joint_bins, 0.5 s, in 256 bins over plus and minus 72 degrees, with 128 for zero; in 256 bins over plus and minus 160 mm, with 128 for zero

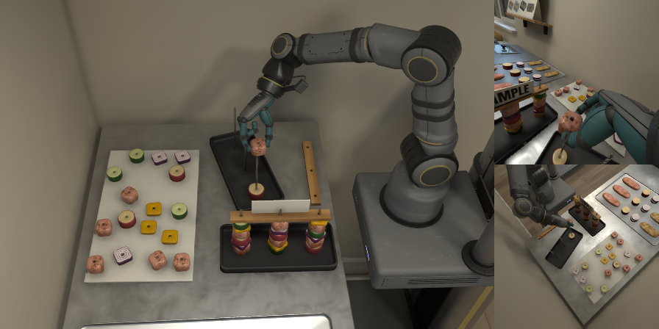R joints -1 7 -35 112 55 69 -64, 426 -58 182, -14 48 -87, 96 29 0, 18, tips 13 18 104, 13 59 105, 5 37 53. Torso joints 533. Base. Camera 486 774 1055, -3 -66 -75, -100 3 1

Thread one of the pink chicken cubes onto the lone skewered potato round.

129 130 128 130 130 127 125 7 128 128 128 128 128 128 128 128 128 128 128 128 128
